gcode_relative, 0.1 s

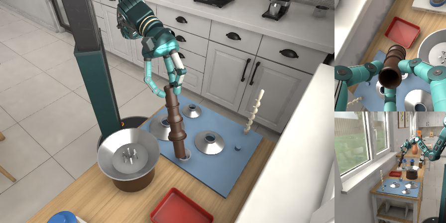R 136 -547 385, 11 -57 -81, -56 64 -53, 27, tips 0 -20 152, 19 11 152, -19 11 152. Base. Camera 29 -981 750, 16 69 -71, 98 -22 0

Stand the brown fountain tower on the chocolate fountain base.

G91 G1 X-19.5 Y-3.5 Z1.4 A3.6 B0.8 C0.0 S11.5
